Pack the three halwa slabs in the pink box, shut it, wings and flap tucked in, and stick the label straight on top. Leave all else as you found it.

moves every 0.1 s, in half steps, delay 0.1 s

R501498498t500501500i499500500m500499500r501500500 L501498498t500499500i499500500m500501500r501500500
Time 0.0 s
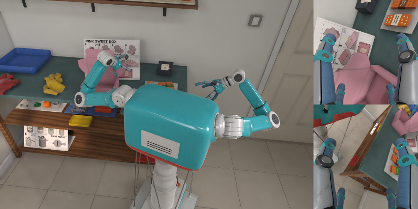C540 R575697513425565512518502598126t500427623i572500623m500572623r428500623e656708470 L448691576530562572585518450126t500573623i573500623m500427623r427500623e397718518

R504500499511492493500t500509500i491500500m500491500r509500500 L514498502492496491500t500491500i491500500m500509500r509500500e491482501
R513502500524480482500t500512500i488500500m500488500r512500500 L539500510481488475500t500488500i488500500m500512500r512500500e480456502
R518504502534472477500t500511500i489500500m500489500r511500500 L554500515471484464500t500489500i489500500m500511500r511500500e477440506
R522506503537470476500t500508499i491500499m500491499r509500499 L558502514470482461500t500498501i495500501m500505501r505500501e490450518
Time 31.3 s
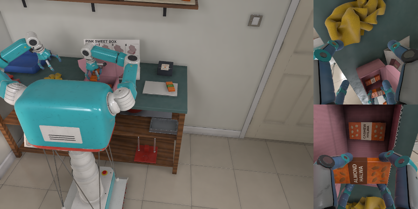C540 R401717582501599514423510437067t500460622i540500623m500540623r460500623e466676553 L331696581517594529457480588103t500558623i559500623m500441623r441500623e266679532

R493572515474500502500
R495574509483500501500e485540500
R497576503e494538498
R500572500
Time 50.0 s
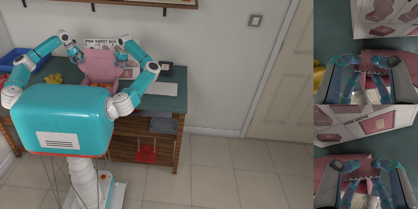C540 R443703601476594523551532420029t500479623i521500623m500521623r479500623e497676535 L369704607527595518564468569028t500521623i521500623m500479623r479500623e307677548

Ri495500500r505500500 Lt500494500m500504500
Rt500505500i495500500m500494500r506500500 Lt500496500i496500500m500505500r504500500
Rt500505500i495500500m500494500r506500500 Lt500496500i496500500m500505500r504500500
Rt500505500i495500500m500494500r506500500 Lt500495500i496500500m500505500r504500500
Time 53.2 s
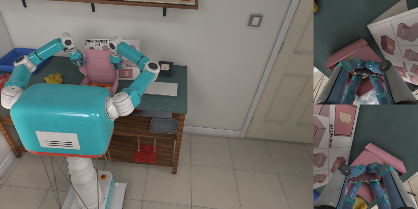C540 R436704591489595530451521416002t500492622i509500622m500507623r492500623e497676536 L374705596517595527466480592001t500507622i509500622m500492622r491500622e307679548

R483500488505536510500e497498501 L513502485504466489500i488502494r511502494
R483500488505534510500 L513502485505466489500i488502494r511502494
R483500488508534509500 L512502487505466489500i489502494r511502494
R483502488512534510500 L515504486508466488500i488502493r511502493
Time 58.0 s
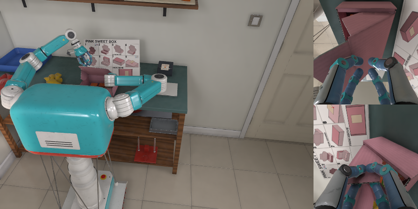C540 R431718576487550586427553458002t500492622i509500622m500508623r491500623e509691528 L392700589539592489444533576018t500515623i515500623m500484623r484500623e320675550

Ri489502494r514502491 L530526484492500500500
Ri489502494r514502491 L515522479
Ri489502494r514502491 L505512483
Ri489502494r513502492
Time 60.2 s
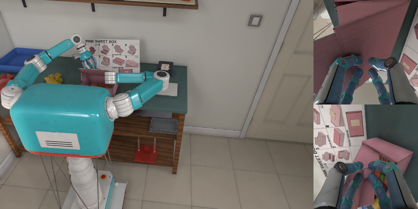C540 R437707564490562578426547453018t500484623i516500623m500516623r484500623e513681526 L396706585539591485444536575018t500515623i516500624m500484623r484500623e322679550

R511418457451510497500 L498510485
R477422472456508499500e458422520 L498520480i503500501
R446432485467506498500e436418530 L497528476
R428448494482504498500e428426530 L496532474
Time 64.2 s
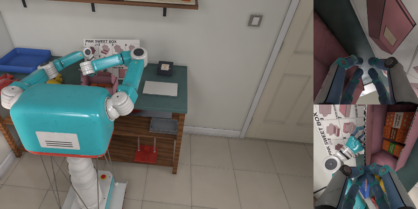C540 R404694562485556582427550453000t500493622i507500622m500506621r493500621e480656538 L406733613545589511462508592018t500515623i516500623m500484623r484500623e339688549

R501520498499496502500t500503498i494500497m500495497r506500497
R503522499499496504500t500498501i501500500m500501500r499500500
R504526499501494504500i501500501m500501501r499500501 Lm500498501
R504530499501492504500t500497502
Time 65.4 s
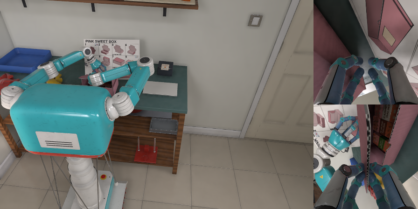C540 R404711561463550578431542441007t500490624i509500623m500510624r490500623e491671538 L406733613545589511462508592015t500515623i516500623m500487622r484500623e339688549

R504536520506490506500t500502499r502500499 Lm500491503
R505530525503492503500m500496498
R506524529501494504500i498500500 Lm500491502
R505518531m500495497
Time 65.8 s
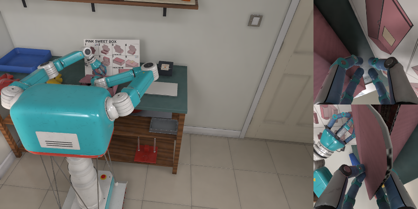C540 R404717565456546577434542437007t500492623i510500623m500512624r491500623e497678536 L405733613545589511462508592016t500515623i516500623m500486623r484500623e339688549

R504512526m500494497r501500500 Lm500490503
R503498505499504497500i497500499m500493497r501500500 Lm500490503
R500482481495508494500r500500501 Lm500489503
R496462467492510493500m500492497r501500500
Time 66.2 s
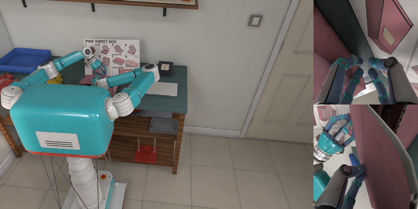C540 R405717566458548577433542438007t500491623i510500624m500511624r491500624e496677536 L406733613545589510462508592020t500515623i516500623m500482624r484500623e339688549

R493452462492512493500i497500498r500500499e465448512
R496464474495510494500m500493497 Lm500504499
Ri497500498m500493497r501500499 Lm500507498
R501498496t500502499 Lm500507498
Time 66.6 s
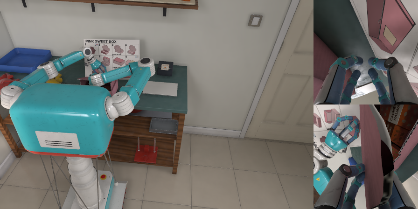C540 R404711561465552578431542441006t500490624i509500623m500509623r490500623e490670538 L406733613545589511462508592022t500515623i516500623m500480624r484500623e339688549

Lm500505499
Rt500498499i501500498m500498497r497500499
Rt500491499i508500498m500505497r490500499
Rt500490499i510500498m500507497r489500499
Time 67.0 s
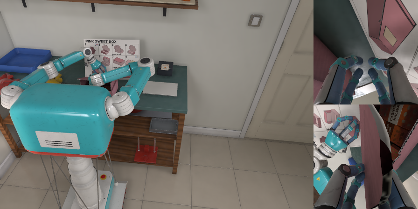C540 R404711561465552578431542441009t500487623i510500622m500510622r488500622e490670538 L406733613545589511462508592018t500515623i516500623m500484623r484500623e339688549

Rt500491499i509500500m500509498
Rt500497500i505500502m500507502r497500501
Rt500500501r500500501
hold
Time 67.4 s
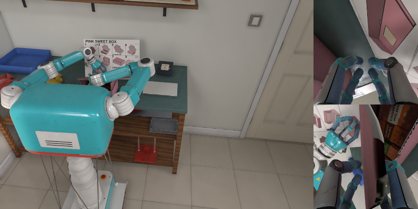C540 R404711561465552578431542441025t500480623i519500623m500518622r480500623e490670538 L406733613545589511462508592017t500515623i516500623m500484623r484500623e339688549

Rm500501501
R499496496t500501500
R495486475497508497500
R489474455494516492500 L499496496
R484462445489520488500 L502492488500502500500
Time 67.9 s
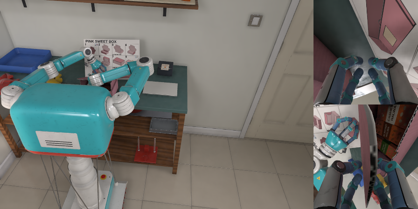C540 R403709556471555578429542444025t500481623i519500623m500519623r481500623e484667539 L406733613545589511462508592017t500515623i516500623m500484623r484500623e339688549

R487456448483522486500 L504490480
R493448462473520487500 L507488477500504500500
R494442477464516487500e475436486 L505490478
R497442489460514488500e490428478 L505492485
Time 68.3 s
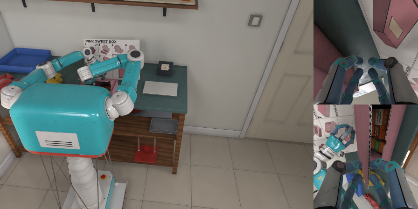C540 R402699548488571570425539447025t500481623i519500623m500519623r481500623e474656539 L407731609545589510465508593017t500515623i516500623m500484623r484500623e335688549

R497444497457512491500e497450482
R498450506456508493500
R500458508458506495500 L500498500
R499474504473504498500
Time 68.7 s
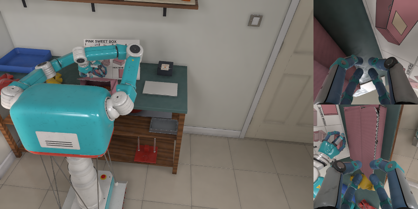C540 R402689549496590544423526441025t500481623i519500623m500519623r481500623e473649536 L407731608545589509465508593017t500515623i516500623m500484623r484500623e335688550

R498488499492500500500
hold
hold
hold
hold
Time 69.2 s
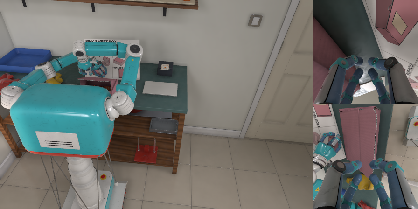C540 R401688549497591541423524440025t500481623i519500623m500519623r481500623e473649536 L407731608545589509465508593017t500515623i516500623m500484623r484500623e335688550

R501500498
hold
hold
R501498498
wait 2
R498522487515502498500t500505500i495500500m500496500r505500500 L497504489502502501500
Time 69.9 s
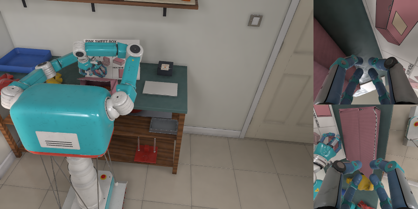C540 R402688549497591541423524440025t500481623i519500623m500519623r481500623e473649537 L407731608545589509465508593017t500515623i516500623m500484623r484500623e335688550

R497548476530502497500 L496510480
R496560472539500495500t500505500i495500500m500496500r505500500e470496501 L495508482
R498562479537500495500t500505500i495500500m500495500r505500500e461482496
R501544496522500496500t500505500i495500500r505500500e474486496
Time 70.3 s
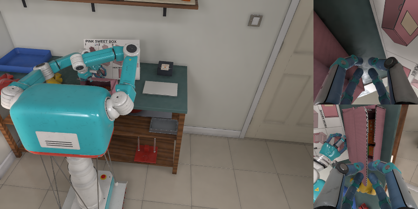C540 R401700545500578562424540449014t500487623i514500623m500515623r486500623e467648537 L407733605545589510465507594017t500515623i516500623m500484623r484500623e331690550

R501520511t500505500i495500500m500495500r505500500
R502508515t500505500i494500500m500495500r505500500
R503506511t500505500i494500500m500495500r506500500
R501504509t500505500i494500500m500495500r506500500
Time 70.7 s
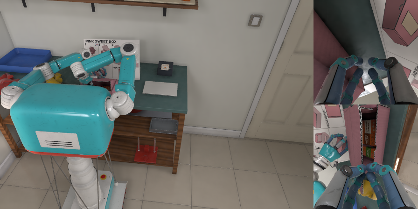C540 R401704547500577564424542450003t500493623i509500624m500510623r491500624e467648537 L407733605545589510465507594016t500515623i516500623m500485623r484500623e331690550

R502508507502500501500i494500499m500495500r506500499 Lm500499500
R501518504504500501500m500494499
R500526500508498502500t500511494i482500490m500485491r517500490 Lm500497501
R500530494511496504500t500508496i487500493m500490494r513500493 Lm500496501
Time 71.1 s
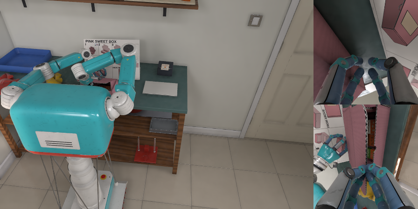C540 R401707548499575567424542451000t500495624i507500625m500507624r493500625e466650538 L407733605545589510465507593014t500515623i516500623m500487622r484500623e331690550

R503536497515494505500t500508495i487500492m500490493
R503538503517490507500t500509495i486500492m500488493r513500492 Lm500494502
R505534506516488509500t500510494i485500491m500487492r515500491 Lm500492503
R507530511517488512500t500511493i483500490m500485490r516500490 L501502496m500490503
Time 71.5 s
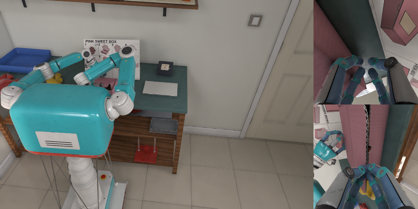C540 R401714546490567574425544450000t500494624i507500624m500508624r494500624e466655539 L407732606545589510465507593012t500515623i515500623m500490621r484500623e331690550

R505526516517488512500 Lm500489504
R505516518510492507500t500508496i488500494m500491495r511500494 Lm500488504
Rm500491495 Li503500501m500488504
R502500515t500509495i487500493m500489494r513500493 Li504500501m500488504
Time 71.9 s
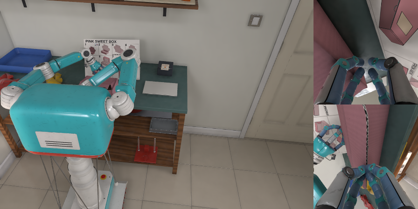C540 R402718547482560577426544448000t500495624i507500624m500507623r493500624e468659540 L406732606545589510466507594014t500515623i513500622m500488622r484500623e332690550

Rt500510495i485500492m500488493r514500492 Lm500488504
R501500517504500501500t500511494i484500491m500486492r516500491 Li505500501m500487504
R503504524509494505500t500512493i483500489m500485491r517500489 L503510490i506500501m500486504
R506508533514488509500i481500488m500484490r518500488 L503514490
R510504543515484511500t500513492i480500487m500483489r519500487 L504518489497500501500i508500502m500485504
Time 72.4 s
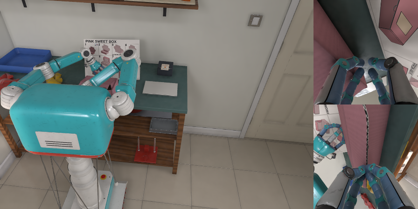C540 R402718547477558578427543447000t500495624i507500624m500507623r494500624e471660540 L406732606545589510466507594014t500515623i512500621m500487622r484500623e332690550

R509500545513484512500t500514491i479500486m500482488r520500486 L502520486i509500503m500485505
R506498527508490507500t500515491i477500485m500481487r521500486 Li509500503m500484505
R503498511504496501500i476500484m500480487r523500485 Li509500503
Rt500516490i474500482m500479485r524500483 L503520490i509500503m500483505
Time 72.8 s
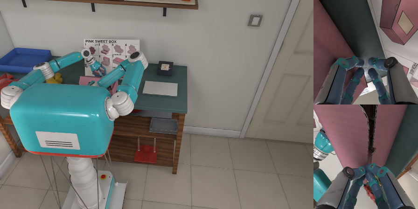C540 R403719553466550580429543444000t500496623i508500625m500506623r494500624e478662540 L406732606545589509466508594015t500515623i513500622m500487622r484500623e332690550

Rt500517489i473500481m500478484r525500482 Li510500503
R500496506i472500480m500477484r526500481 Li510500503m500483505
R499494516501498503500t500518488i471500479m500476483r527500480 L503516490i510500503m500482505
R499492529501496503500t500519487i470500477m500476481r528500479 L500512492i510500503
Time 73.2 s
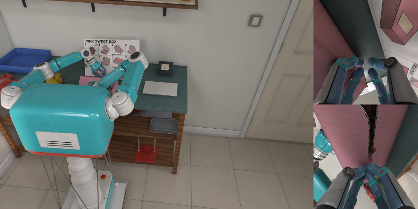C540 R403719553466550580430543443000t500496623i508500625m500505622r494500624e479662540 L406732606545589509466508594016t500515623i515500623m500486623r484500623e332690550

R502492534503494503500t500519486i469500476m500475480r529500477 L499510496i508500502
R502494534505494504500t500520486i468500474m500474479r530500476 L499508496
R503496532503492505500t500520485i467500473m500473478r531500475 Li501500500
R503498530501492504500t500521485i466500472m500472477r532500474 Li497500499m500489502
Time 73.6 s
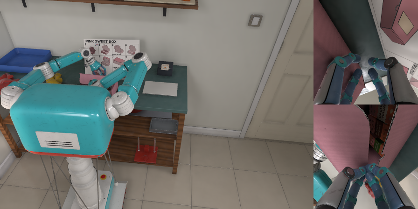C540 R403719559461547579431542441000t500497622i507500625m500505622r494500624e486662538 L406731606545589509465509593022t500515623i523500625m500480625r484500623e331689550

R503500530t500521484i465500470m500471475r533500472 Li494500498m500491501
R503502524t500522483i465500469m500470474r533500471 Li494500498m500492501
R499490502501504498500t500523482i465500468m500470473r534500470 Li495500499m500492501
R496476478497508497500t500524482i464500467m500469472r535500469 Lm500493502
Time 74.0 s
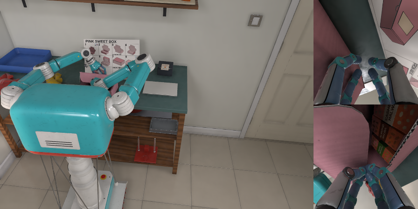C540 R404720564458546578432541439000t500497622i506500624m500505622r494500624e488663537 L406731606545589509465508593021t500515623i518500624m500480624r484500623e331689550

R494460465494510494500t500523482i465500468m500470473r534500470 Lm500494502
R494454465492512491500t500525480i463500465m500467470r536500466e464444495 Lm500494502
R494464477494510494500t500526479i462500463m500467468r537500464 Lm500495502
R499484491t500526478i462500462m500466467r538500463 L499508496
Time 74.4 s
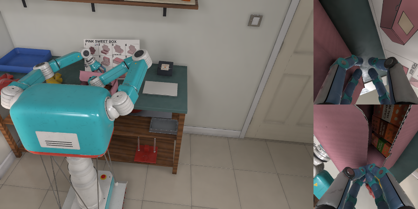C540 R403712558466552579430542442000t500497623i506500624m500505622r494500624e482654537 L406731606545589509465508593020t500515623i516500623m500481624r484500623e331689550

Lm500496501
Rt500522483i467500471m500471475r532500472
R499494497t500518487i471500477m500476481r528500478 Lm500497501
R494482492498506499500t500506494i484500487m500488490r515500488 Lm500497501
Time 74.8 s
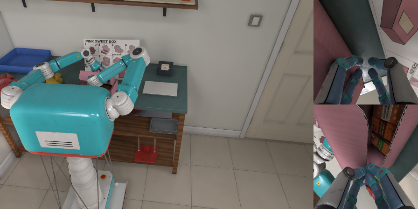C540 R403711557467553579429541443000t500497622i506500624m500505622r494500624e481654537 L406731605545589509465508593020t500515623i516500623m500482624r484500623e331689550

R488468484493510496500t500482501i513500498m500516500r487500499 Lm500497501
R486460479483514493500t500466502i533500499m500533501r469500500 Lm500497501
R488456477476516490500t500465502m500533503r469500501 Lm500498501
R494460486470514489500t500476500i527500501m500527502r473500501
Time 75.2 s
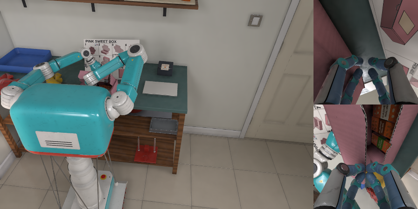C540 R401705554476560576426539445036t500474624i523500623m500523623r478500623e476646535 L406732605545589509465508593019t500515623i516500623m500483624r484500623e331690550

R497466501466514489500m500514500
R500472519463512491500t500496499r492500499
R501478532463510491500 Lm500497500
R501482538463510491500
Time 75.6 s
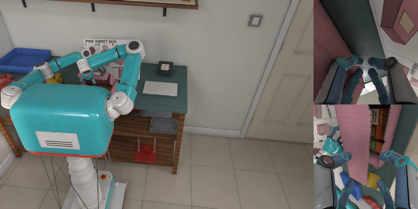C540 R400699556488579560424531443071t500458623i542500624m500542624r458500623e476642533 L406732605545589509465508593018t500515623i516500623m500484624r484500623e331690550

R501482538464508489500
R503482539464508489500 Lm500497501
R503484537465508491500
R502490521479506493500
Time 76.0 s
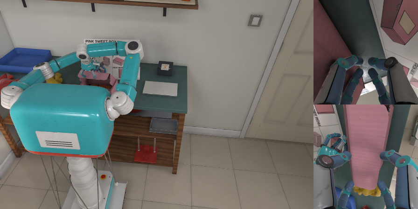C540 R401696564498593537422522441072t500457623i542500624m500542623r457500623e472644534 L406732605545589509465508593017t500515623i516500623m500484623r484500623e331690550

R500496506492502498500
Lm500497502
hold
R500498500500500500500
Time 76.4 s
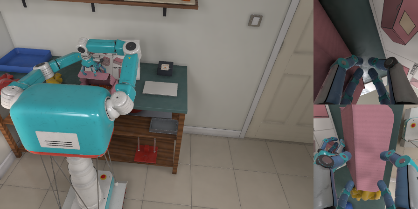C540 R401696566500595530422519441072t500457623i542500624m500542623r457500623e471644535 L406732605545589509465508593017t500515623i516500623m500485623r484500623e331690550

R500508506487502502500
R500520513472502504500
R501532517472502504500
R503538518480502502500e492528512
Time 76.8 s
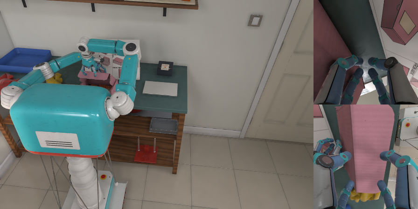C540 R401699568499598518421510440072t500457623i542500624m500542623r457500623e470649537 L406732605545589509465508593017t500515623i516500623m500485623r484500623e331690550

R503540518500500500500
R504540522515500498500
R503544518522500496500 Lm500496501
R501548509524500497500
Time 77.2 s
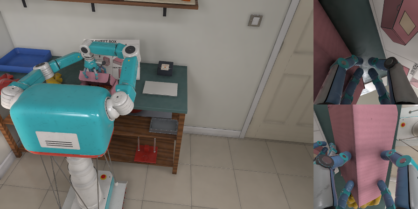C540 R402708572499598519420511441072t500457623i544500623m500542623r457500623e469653538 L406732605545589509465508593017t500515623i516500623m500485623r484500623e331690550

R501546498530500497500i498500499
R499544489537500495500
R499540483540500494500 Lm500496501
R497536482535500494500i497500500
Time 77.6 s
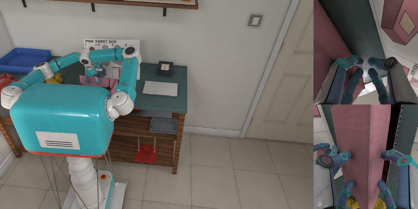C540 R402718571503591541421527445073t500457623i544500623m500543623r457500623e469653539 L406732605545589509465508593017t500515623i516500623m500485623r484500623e331690550

R497522489521498498500
R499508496508498500500
R501500498502500501500
Rt500501500i496500500
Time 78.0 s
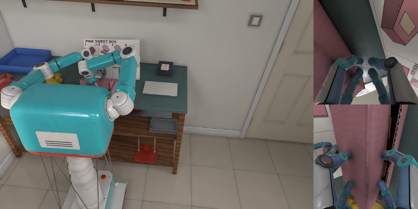C540 R402722569504585553422535449073t500456623i544500623m500543623r457500623e467654539 L406732605545589509465508593017t500515623i516500623m500484623r484500623e331690550

hold
R501498498498500499500t500502500i495500500m500499499
R499500491487500502500i495500501
R498502485475500505500r501500500
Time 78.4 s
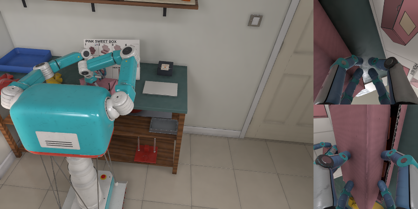C540 R401722569504587550421533448073t500456623i544500623m500542623r456500623e467654539 L406732605545589509465508593018t500515623i516500623m500484623r484500623e331690550

R498506480469500505500r502500500e512508502
R496512478469500505500t500504500i494500499m500496500r505500500
R496518480474500502500t500508499i491500498m500491499r511500499
R498522485480500502500t500509499i492500498m500490499r512500499
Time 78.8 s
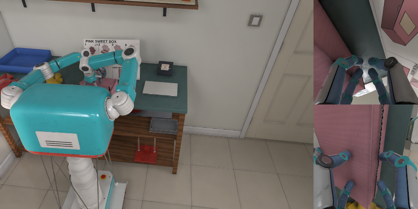C540 R401725565501595530420519442068t500458623i538500623m500539622r459500623e469657540 L406732605545589509465508594018t500515623i516500623m500484623r484500623e331690550

R498524487487500502500t500505499i497500499m500495499r507500499
R499524489491500501500t500501500i502500501m500501501r501500500
R500514494t500498500i505500501m500504501r497500500 Lm500498501
R501504496497500501500i505500501m500505501r496500501
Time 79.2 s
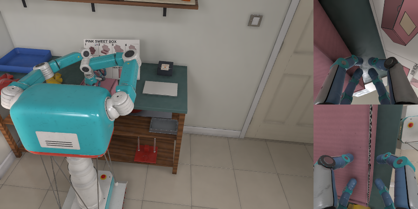C540 R401729563500597524420514441060t500462622i536500623m500535622r464500622e469660541 L406732605545589509466508594018t500515623i516500623m500483623r484500623e331690550

Rt500495501i507500501m500507501r493500501
Rt500495501
Rt500494501i504500500r495500500 Lm500499500
R502494501t500502501i495500500m500495500r505500500 L500498500
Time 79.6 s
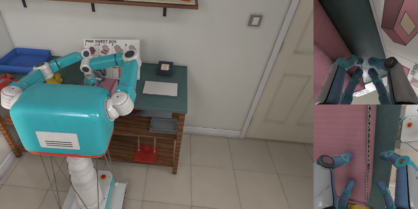C540 R400729562500597523421514441069t500459623i542500623m500542623r458500623e469660541 L406732605545589509465508594018t500515623i516500623m500484623r484500623e331690550

R504464501t500511501i488500500m500488500r512500500 L492478512500504500500
R507430504501498498500t500512500i488500500m500488500 L482454526502506501500
R531424514505488491500t500513500i487500500m500488500r512500500 L461432524502504501500m500501500
R559440527509478484500t500504499i495500499m500495499r505500499e537462482 L445424510
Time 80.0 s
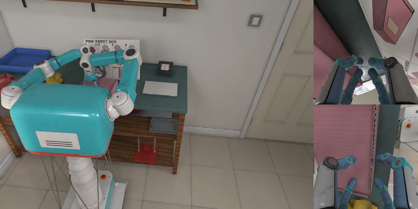C540 R404719564502597524423517438047t500470623i530500623m500530623r469500623e472655539 L402724609545589508468508594019t500515623i516500623m500483623r484500623e332685550

R580462538511472478500t500513495i482500493m500482493r518500493e548470481 L432428489499494504500
R591478543512470474500t500503499i497500499m500497499r504500499e550480482 L428438469500488508500
R593486544513468473500t500511496i485500494m500485494r514500495 L428450450499484510500
R597486545513468473500t500498502i504500503m500504503r496500503 L429456440499480510500e413490490
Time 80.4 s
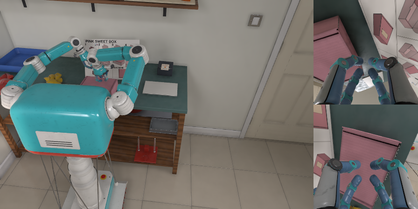C540 R422713573512593534443535426028t500479621i520500620m500520620r480500620e483650535 L387711604540591511461506592018t500515623i516500623m500484623r484500623e315679550

R595486544513468473500t500504499i493500498m500493498r507500498 L430460436498480512500e419492483
R595486544515468473500t500495502i506500503m500506503r494500503 L430460436498480512500e428480482
R595486544515468473500t500497502i505500502m500505502 L430460436498478512500e433478479
R597488545513468473500t500496502r494500503 L435462440499480510500e440478477
